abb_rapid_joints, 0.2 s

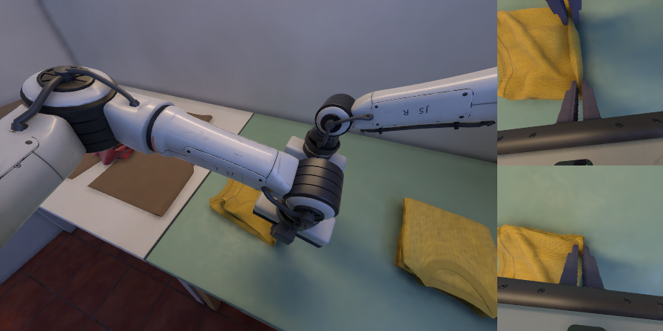R joints 111 26 -125 97 -72 56 84, 486 -107 822, 6 12 -99, -41 -90 -13, 8. L joints 95 0 -102 106 -101 84 83, 367 -54 824, 25 5 -97, -39 -91 -15, 8. Torso joints 290. Base. Head 3 45. Camera 151 4 1261, 71 4 -71, 5 -100 0
T_ROB_R: MoveAbsJ [110.9,26.5,-125.1,96.7,-71.8,56.1,84.2], vmax, fine, tool0;
T_ROB_R: g_MoveTo 8.3;
T_ROB_L: MoveAbsJ [95.4,-0.3,-101.8,105.6,-101.2,84.2,82.8], vmax, fine, tool0;
T_ROB_L: g_MoveTo 8.0;
Set_torso [289.9];
Set_base [0.0,0.0,0.0];
Set_head [3.0,45.1];

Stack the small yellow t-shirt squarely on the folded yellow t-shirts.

T_ROB_R: MoveAbsJ [110.7,26.4,-125.2,96.5,-71.8,56.1,84.1], vmax, fine, tool0;
T_ROB_R: g_MoveTo 6.1;
T_ROB_L: MoveAbsJ [95.3,-0.4,-101.9,105.5,-101.4,84.1,82.9], vmax, fine, tool0;
T_ROB_L: g_MoveTo 4.1;
Set_base [-0.1,0.0,0.0];
Set_head [3.0,45.2];
